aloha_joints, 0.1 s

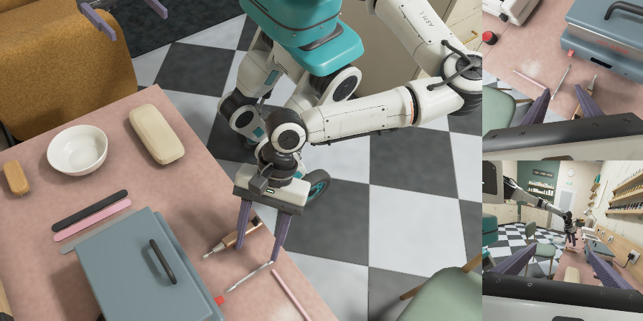R joints 34 28 -19 92 -63 82 -67, 451 -44 233, -14 98 -11, 99 14 6, 128. L joints 62 79 -73 105 -123 70 68, 490 502 61, 37 27 -89, 59 -81 -1, 62. Torso joints 305. Camera 681 723 791, -32 -47 -83, -83 56 0
[1.081, 1.386, -1.267, 1.836, -2.146, 1.221, 1.185, 0.48, 0.590, 0.492, -0.338, 1.605, -1.099, 1.428, -1.177, 1.00, 0.305]

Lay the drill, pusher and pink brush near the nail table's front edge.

[1.066, 1.415, -1.266, 1.877, -2.118, 1.143, 1.056, 0.48, 0.590, 0.492, -0.338, 1.605, -1.099, 1.428, -1.177, 1.00, 0.305]
